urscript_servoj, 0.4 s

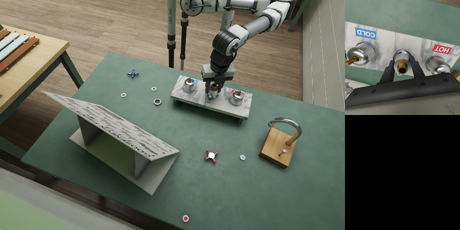R joints -93 96 83 124 82 92 124, 582 199 108, 1 0 -100, -41 91 -1, 40. Torso joints 591. Base. Camera 1125 220 719, -51 -19 -84, -34 94 0
servoj([-1.6242, 1.6670, 1.4477, 2.1708, 1.4254, 1.6059, 2.1603])
rq_move(163)
set_torso([0.591])
set_base([0.000, 0.000, 0.0000])

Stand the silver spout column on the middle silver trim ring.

servoj([-1.6241, 1.6666, 1.4477, 2.1707, 1.4257, 1.6062, 2.1686])
rq_move(133)
